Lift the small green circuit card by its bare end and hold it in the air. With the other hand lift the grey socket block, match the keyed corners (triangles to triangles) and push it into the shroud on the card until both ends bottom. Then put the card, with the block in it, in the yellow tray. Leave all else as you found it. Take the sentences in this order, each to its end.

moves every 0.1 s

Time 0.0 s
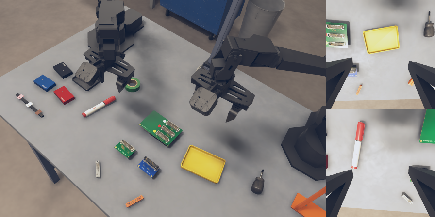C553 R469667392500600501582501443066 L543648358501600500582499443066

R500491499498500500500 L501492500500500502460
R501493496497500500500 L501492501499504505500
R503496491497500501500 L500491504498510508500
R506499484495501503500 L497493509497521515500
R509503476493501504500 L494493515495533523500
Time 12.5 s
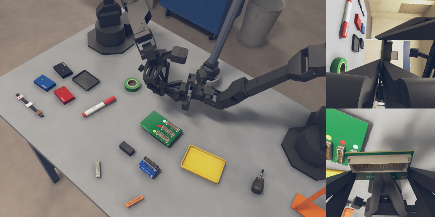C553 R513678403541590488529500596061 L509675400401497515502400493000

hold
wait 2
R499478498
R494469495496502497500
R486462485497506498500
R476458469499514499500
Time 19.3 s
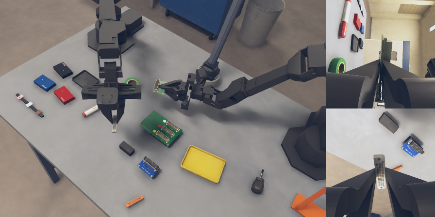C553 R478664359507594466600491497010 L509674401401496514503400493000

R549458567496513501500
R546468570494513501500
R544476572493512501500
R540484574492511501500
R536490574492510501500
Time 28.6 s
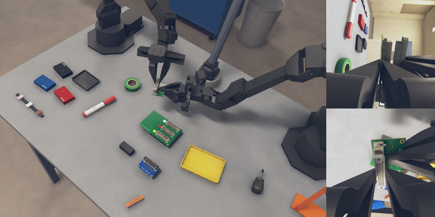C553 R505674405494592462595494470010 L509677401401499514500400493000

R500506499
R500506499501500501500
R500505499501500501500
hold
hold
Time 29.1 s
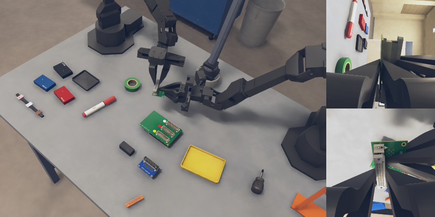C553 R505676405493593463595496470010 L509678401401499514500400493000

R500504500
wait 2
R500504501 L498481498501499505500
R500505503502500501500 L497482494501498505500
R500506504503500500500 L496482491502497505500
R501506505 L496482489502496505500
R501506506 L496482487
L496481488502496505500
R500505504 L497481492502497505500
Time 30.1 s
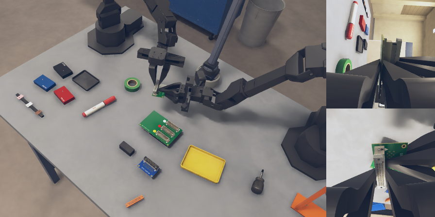C553 R505676405493593463595496470010 L509678400401499514500400493000

R500505502502500501500 L498480496501499505500
R499504501501500501500 L498480500501500505500
R499504500 L499479503500501505500
L499479504
hold
L499479504
hold
R499504500 L499478504501501506500
R501507503502501500500 L498472503501501508500
R503510506504501499500 L498466502501501510500
R505513510506501498500 L498459501501501512500
R506516513507502498500 L497454500502500514500
R506517513507501498500 L497452499
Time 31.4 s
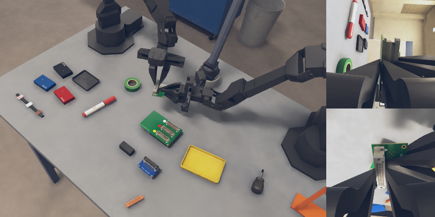C553 R505676405493593465595495470010 L509678401401499515500400494001

R505515511506501499500 L497454499
R502509505503500500500 L497466501502499509500
R498503498499499502522 L498478503502500505500
R497501496 L498480504502500504500
L499482504
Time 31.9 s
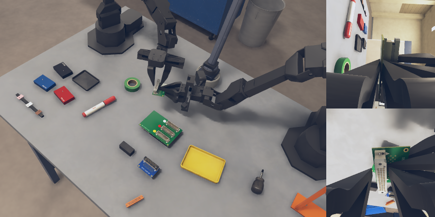C553 R505678405493594465595496470024 L509677401401498515501400494000

R499496496498500501500
R499493497498500500500
R499475496496500498500
R499458495495501497500
R499460494497507495500
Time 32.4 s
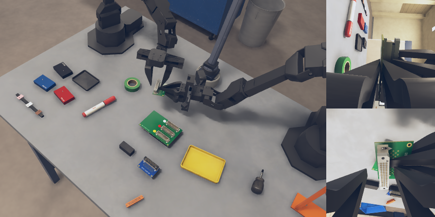C553 R504676405491593465595498470032 L509677401401498515501400494000

R500470495499515493500
R500481496503530490500
R499486498507543487500
R499491498510553484500
R499494498512558483500
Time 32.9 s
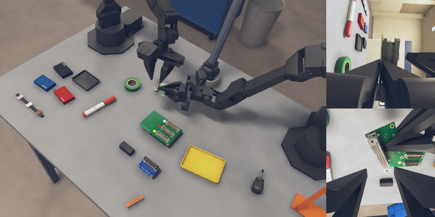C553 R503670404491596475575490434032 L509677401401498515501400494000

R499495498512560482500
R500496498512561482500
R500498497512560482500
R501500497511557483500
R500503498509546486500
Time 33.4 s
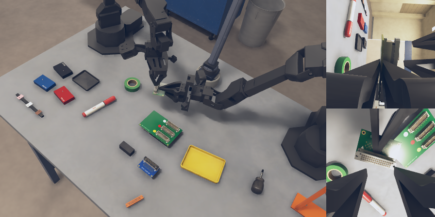C553 R503671405501600496500496400032 L509677401401498515501400494000

R499504499507534489500
R499503500504520493500
R499502500
hold
R500499500
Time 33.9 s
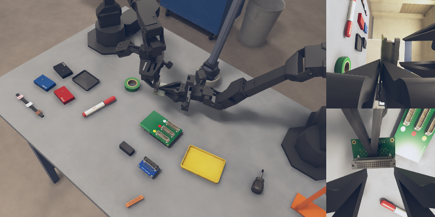C553 R503673405510599501471504404032 L509677401401498515501400493000

hold
hold
R506499503498501502500
R512499505497501504500
R513500505
R510500504
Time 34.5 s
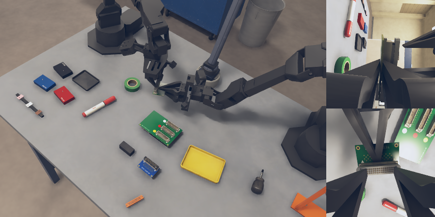C553 R505673406507600499470501405032 L509677401401498515501400493000

R505501501
R501502501 L498480501501500504500
R496505502500500502500 L497470500502500508500
R492508503502499504500 L496459498502499513500
R491509503 L496447496503499519500
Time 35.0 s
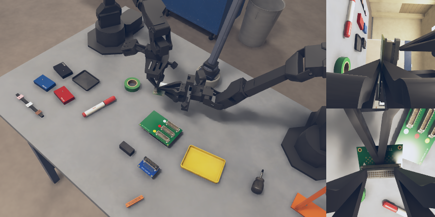C553 R506674406506600499470501405032 L509677401401497515502400494001

R490512503502499505500 L496437494505499525500
R489516504502498506500 L497429493505498528500
R488522505503498508500 L497423493506498530500
R488526507505498508500 L497419493506498529500
R487529508 L497417493506498528500
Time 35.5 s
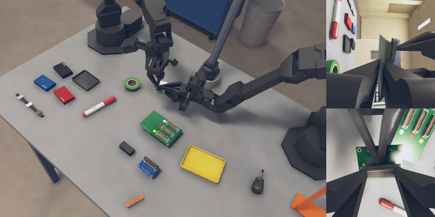C553 R505672406505600494471496404032 L509674400402484514515401493002

R501492499498500499500 L500488500501500502500
R501492499 L500489501501500501500
hold
hold
hold
R500483499497500498500 L503482500500500499500
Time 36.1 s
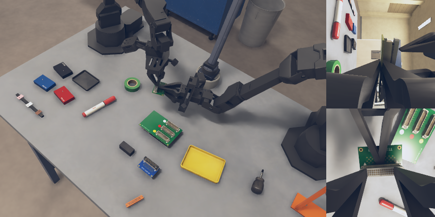C553 R505672406505600494471496404032 L509675400402486514514401493000

R500475499496500498500 L505479500500500495500
R500473499
L504474500501500499500
R500476498
hold
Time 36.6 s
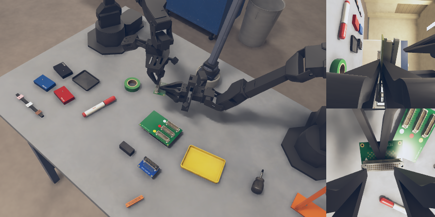C553 R505671406504600495471497404032 L510675400401494514506400494000

hold
hold
R501488494500501499500
R501496491505501501500
R500504491507501501500
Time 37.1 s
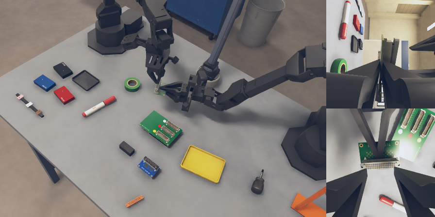C553 R505670405504600498471499404032 L510675400401494514505400494000

R499512494
R500509496502500500500
R500505498500500500500 L501477500
R501504500500500500500 L500472499501500508500
R500507502502500501500 L499465499501500512500
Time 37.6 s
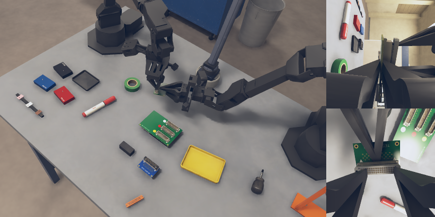C553 R505673404503600502470502404032 L510675400401494514505400494000

R499509505503499501500 L497455498502500518500
R499512507504499502500 L494445498502500524500
R498515509505499502500 L494437497502499527500
R497519510506499503500 L495430496503499529500
R498522511507499503500 L497425495504499528500
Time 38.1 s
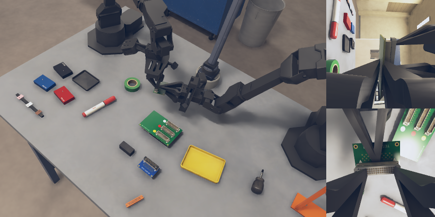C553 R505672405503600501470502405032 L510674400403483515516402494001

R498525511508498503500 L498422494504498527500
L498422494
R499525510 L498426494504498521500
R500492499498500499500 L499488500501500502500
hold
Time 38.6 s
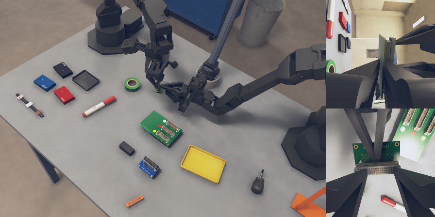C553 R505672405503600501470502405032 L510674400403480515519402493001

R500492499
hold
hold
R499483498497500499500 L502483499500500499500
R499475498496500498500 L504481498499500496500
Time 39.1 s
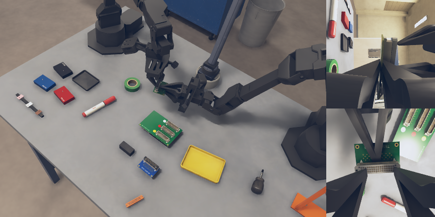C553 R505671405503600501470502405032 L510675400403483516516401494000

R499473497 L505479498500500496500
hold
hold
hold
hold
R500476499 L504479495502497501500
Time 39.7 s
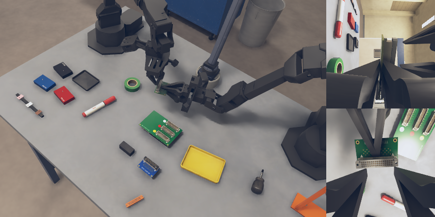C553 R505670405503600501470502405032 L511675400402489516511401495000

R499470501495500498534 L508479491504494498500
R495461509496500498500 L515479481507488493500
R489455519497501498500 L521480471510482489500
R483453530 L526482462512477485500
R478456538496501498500 L529484458513475483500
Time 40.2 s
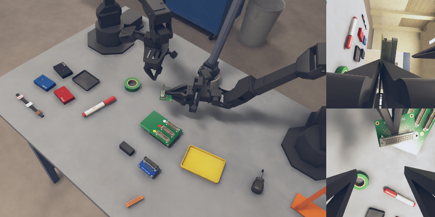C553 R503662409503600502470502405061 L516674392400502499498401489000

R475464544 L532484457514474482500
R474471545496500498500 L533484456515473481500
R475477543 L532482456517473482500
R478482538 L531482456518472482500
R483486530 L533483456518472483500
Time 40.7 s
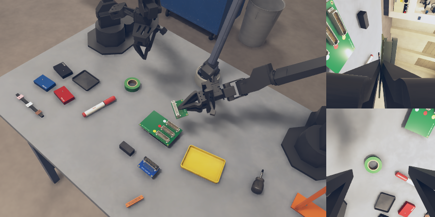C553 R495655424504600500469501405066 L527674375412533466477407471000

R488489522 L533486456517471483500
L532499457517471482500
L530515457515471479500
L529529458515472480500
L527539461513473481500
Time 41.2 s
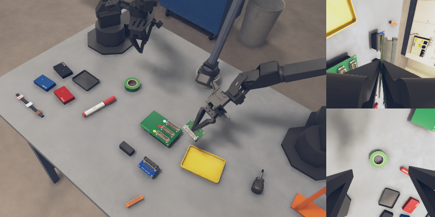C553 R492654429504600500469501405066 L540679358443563447467423445000

L525549469511478484500
L521551478508483488500
L513541486505490493500
L508530491503494496500
L504518494
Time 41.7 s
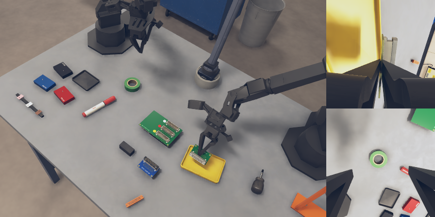C553 R492654429504600500469501405066 L548697349466576445469435430000

hold
L500503498
hold
hold
hold
L501500498500500500500
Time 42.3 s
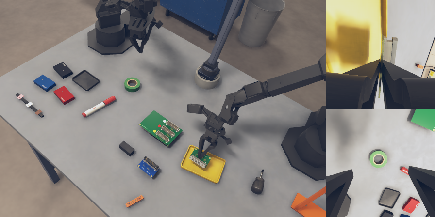C553 R492654429504600500469501405066 L548699349468577445469436430000

L503501496499500500500
L505505492499500499500
L507509490498499498500
L507513490
L505514493
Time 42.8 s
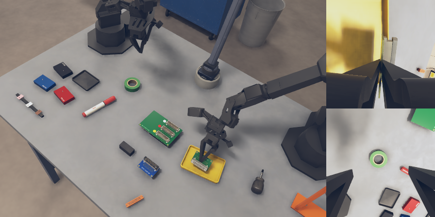C553 R492654429504600500469501405066 L550702346469577443468436430000

L504512496
L502508498
L501505499499501500500
L500502499499501500514
hold
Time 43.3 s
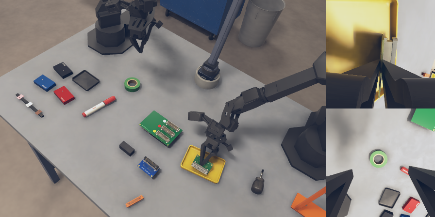C553 R492654429504600500469501405066 L551705345470576443468435431006

hold
hold
L500499500
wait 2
L500492502500500502500
L499486504500500503500
L501484508500500504500
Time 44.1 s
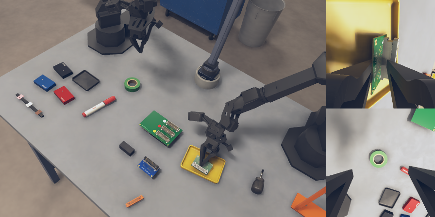C553 R492654429504600500469501405066 L551705346470576443467435431015

L503482510
L505482514
L508482516
L511480520
L512475522
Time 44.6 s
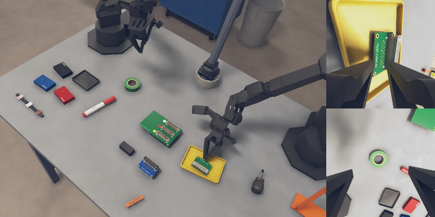C553 R492654429504600500469501405066 L554702351469576442468435431015

L507465521501500504500
L503455518
L502448514
L502443512501500505540
L502443510502500505540
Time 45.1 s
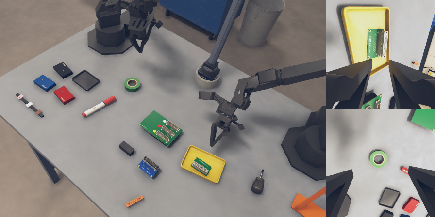C553 R492654429504600500469501405066 L558690357470576442467435432024

L502447508502500505540
L500456506502500505537
L499465504
L498474503
hold
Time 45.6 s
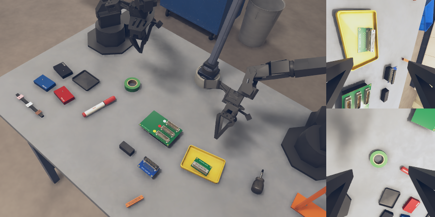C553 R492654429504600500469501405066 L559680358469576443468435431066

hold
L496485501
hold
hold
L496486501
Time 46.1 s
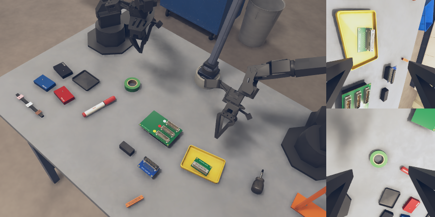C553 R492654429504600500469501405066 L559679358469576443467435431066

hold
hold
hold
hold
hold
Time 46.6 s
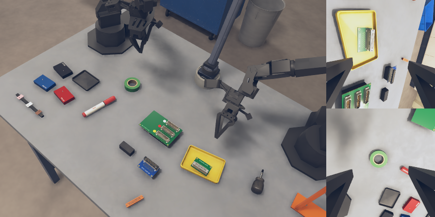C553 R492654429504600500469501405066 L559679358469576443467435431066

done
